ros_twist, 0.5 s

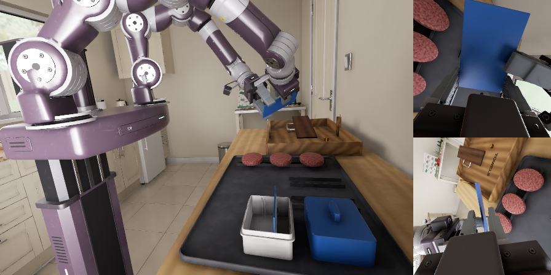R 520 206 276, 7 85 -53, 52 -48 -71, 24. L 475 219 236, 52 -48 -71, 11 -78 61, 79. Base. Camera 477 -554 330, -28 94 -22, 96 26 -10

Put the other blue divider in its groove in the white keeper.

right_twist: {linear: {x: 0.000, y: 0.005, z: -0.005}, angular: {x: 0.00, y: 0.00, z: 0.00}}
right_gripper: {position: 0.000}
left_twist: {linear: {x: 0.000, y: 0.000, z: 0.000}, angular: {x: 0.00, y: 0.00, z: 0.00}}
left_gripper: {position: 0.069}
cmd_vel: {linear: {x: 0.000, y: 0.000}, angular: {z: 0.000}}
